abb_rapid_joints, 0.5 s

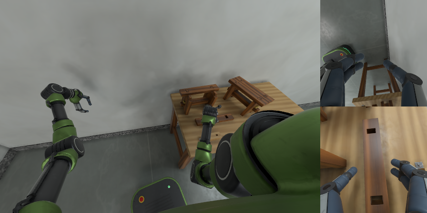R joints 38 2 105 -6 -56 140, 435 -597 825, -10 -57 -82, -98 18 0, 76, tips 0 -46 145, 12 47 146, -12 46 146. L joints 12 48 59 33 -78 144, 766 289 939, -4 -15 -99, 88 -47 4, 44, tips 0 31 146, 12 -29 147, -12 -31 147. Torso joints 577. Base. Camera 106 -26 1578, 59 -22 -78, -35 -94 0
T_ROB_R: MoveAbsJ [38.0,1.6,105.3,-6.1,-56.0,140.1], vmax, fine, tool0;
T_ROB_R: g_MoveTo 75.7;
T_ROB_R: Set_thumb [0.0,-46.3,144.9];
T_ROB_R: Set_index [11.5,46.7,146.5];
T_ROB_R: Set_middle [-11.5,46.4,146.4];
T_ROB_L: MoveAbsJ [12.2,48.0,58.6,32.6,-77.8,143.8], vmax, fine, tool0;
T_ROB_L: g_MoveTo 43.6;
T_ROB_L: Set_thumb [0.0,30.8,145.7];
T_ROB_L: Set_index [11.5,-29.3,146.7];
T_ROB_L: Set_middle [-11.5,-30.5,146.8];
Set_torso [577.4];
Set_base [0.0,0.0,0.0];

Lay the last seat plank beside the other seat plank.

T_ROB_R: MoveAbsJ [41.5,2.8,97.2,-3.1,-48.7,136.4], vmax, fine, tool0;
T_ROB_R: g_MoveTo 71.8;
T_ROB_R: Set_thumb [0.0,-45.4,145.0];
T_ROB_R: Set_index [11.5,43.4,146.5];
T_ROB_R: Set_middle [-11.5,44.0,147.4];
T_ROB_L: g_MoveTo 43.9;
T_ROB_L: Set_thumb [0.0,31.1,145.7];
T_ROB_L: Set_index [11.5,-29.2,146.6];
T_ROB_L: Set_middle [-11.5,-30.4,146.8];
Set_base [-0.1,-0.1,0.0];
